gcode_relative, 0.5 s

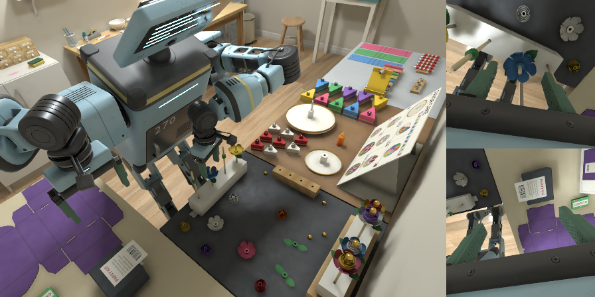R 321 -381 364, 0 0 -100, 0 -100 0, 110. L 303 -42 162, 0 0 -100, 19 -98 0, 68. Base. Camera 772 -450 819, -51 52 -68, 76 65 -7

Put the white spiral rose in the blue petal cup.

T2 G91 G1 X73.8 Y19.5 Z-43.3 A0.0 B0.0 C16.9 S44.8
